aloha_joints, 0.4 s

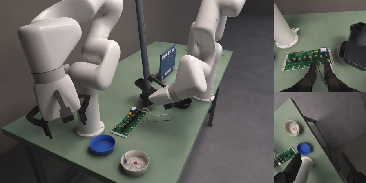R joints -52 -43 18 152 21 71 -50, 313 -445 227, 9 10 -99, 8 -99 -9, 89. L joints 32 9 24 141 64 61 -144, 122 -69 108, -73 -39 -56, -47 88 0, 16. Camera 838 -482 594, -79 40 -47, 45 89 0
[0.566, 0.160, 0.417, 2.453, 1.115, 1.067, -2.510, 0.18, -0.906, -0.751, 0.317, 2.647, 0.366, 1.235, -0.875, 1.00]

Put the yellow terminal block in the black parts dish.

[0.615, 0.289, 0.462, 2.456, 1.326, 0.900, -2.607, 0.18, -0.906, -0.751, 0.317, 2.647, 0.366, 1.236, -0.875, 1.00]
